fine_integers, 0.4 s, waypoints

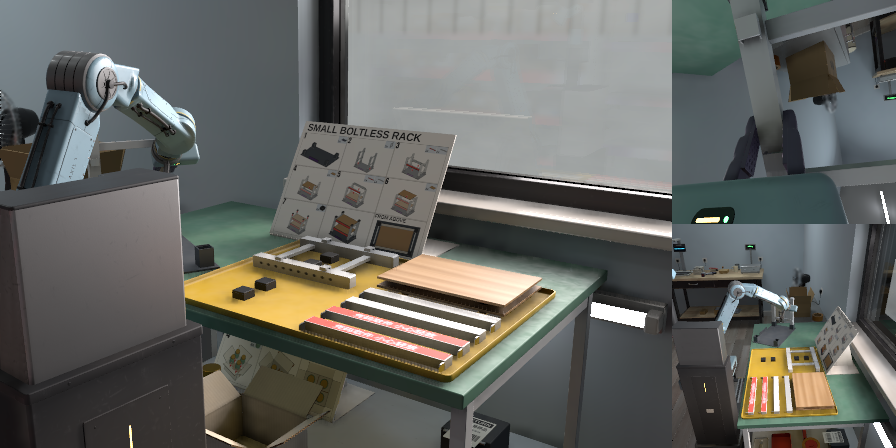R 355 -528 168, 76 -32 -56, 40 92 1, 24. Base. Camera -1056 554 492, 61 -75 -26, -78 -63 0
35546,-52789,16817,4436,21328,-2259,2447,0,0,0

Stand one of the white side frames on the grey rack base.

35546,-52789,16017,4467,21278,-2163,1500,0,-1,0
